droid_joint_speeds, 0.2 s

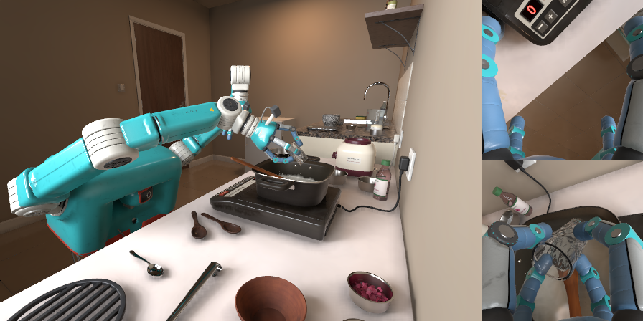R joints 137 21 -83 55 78 -52 -138, 676 133 220, 78 41 -48, -36 -33 -87, 32, tips 0 -23 122, 23 0 122, 0 23 122, -23 0 122. L joints 148 78 -85 94 -50 115 -35, 412 278 228, 0 0 -100, 0 -100 0, 126, tips 0 73 123, 73 0 123, 0 -73 123, -73 0 123. Torso joints 131. Camera 875 -490 360, -50 83 -25, 86 51 0

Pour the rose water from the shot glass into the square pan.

[-0.03, 0.12, -0.19, 0.38, -0.58, 0.38, 0.13, 0.86, 0.000, 0.000, 0.000, 0.000, 0.000, 0.000, 0.000, 0.000, 0.000, 0.000, 0.000, 0.000, 0.00, 0.01, 0.00, 0.00, 0.00, 0.00, 0.00, 0.00, 0.000, 0.000, 0.000, 0.000, 0.000, 0.000, 0.000, 0.000, 0.000, 0.000, 0.000, 0.000, 0.000]
